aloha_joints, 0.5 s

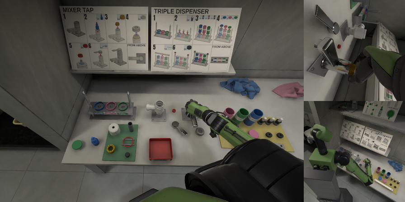R joints -22 44 91 -2 -27, 453 -451 116, 66 -57 -48, 66 75 0, 28, tips 15 17 124, 15 77 126, 6 43 72, -10 40 65. Torso joints 880. Base. Head -25 53. Camera 117 -32 787, 55 -25 -80, -42 -91 0
[-0.390, 0.774, 1.596, -0.032, -0.475, 0.29, 0.015, 0.017, 0.124, 0.015, 0.077, 0.126, 0.006, 0.043, 0.072, -0.010, 0.040, 0.065, 0.880, 0.000, 0.000, 0.000, -0.436, 0.924]

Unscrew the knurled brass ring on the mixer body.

[-0.203, 0.669, 1.758, -0.801, -0.057, 0.29, 0.015, 0.017, 0.124, 0.015, 0.077, 0.126, 0.006, 0.043, 0.074, -0.010, 0.040, 0.065, 0.880, 0.000, 0.000, 0.000, -0.435, 0.924]
